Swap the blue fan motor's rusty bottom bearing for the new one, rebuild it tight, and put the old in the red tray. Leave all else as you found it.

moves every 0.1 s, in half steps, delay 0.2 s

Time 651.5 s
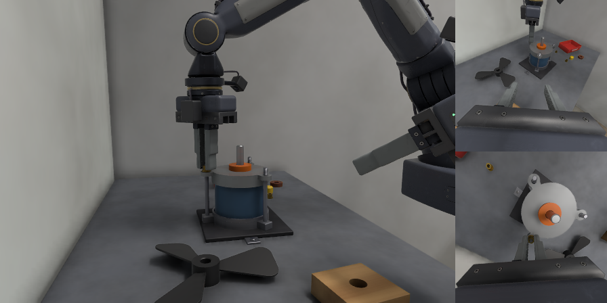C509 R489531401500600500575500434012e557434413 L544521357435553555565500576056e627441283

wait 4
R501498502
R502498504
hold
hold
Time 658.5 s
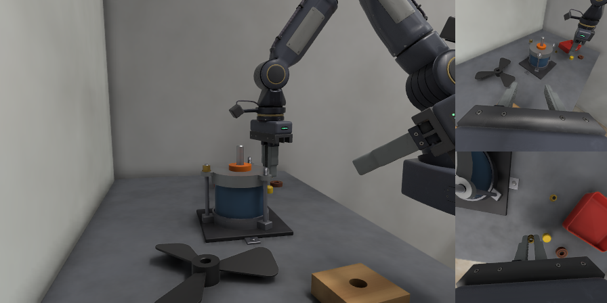C509 R524540445500600500440500580012e575420455 L544521357435553555565500576056e627441283

R498440470500410500500
R494454452500408500500
R491472436500410500500
R489486422500410500500
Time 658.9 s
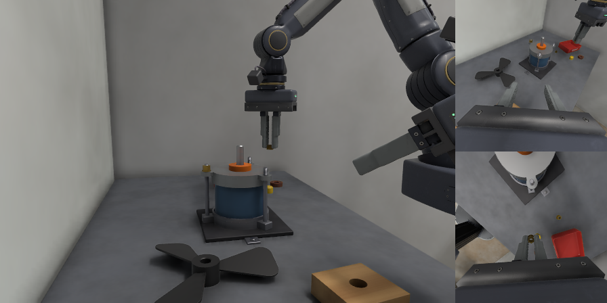C509 R523525440500600500403500524012e582417457 L544521357435553555565500576056e627441283

R487494412500410500500
R487498412500412500500
R488498409500408500500
R489500411498412501500
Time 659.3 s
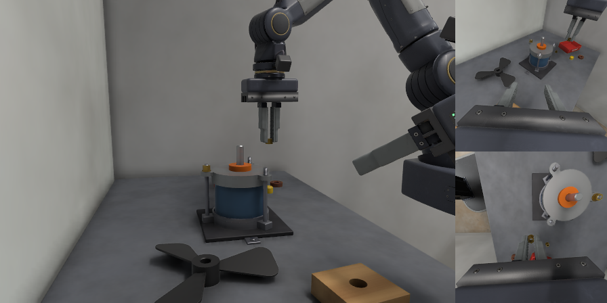C509 R520522422500600500410500457012e575420454 L544521357435553555565500576056e627441283

R489500411498412501500
R487498412500412500500
R488498420500420500500
R492502442498438501500
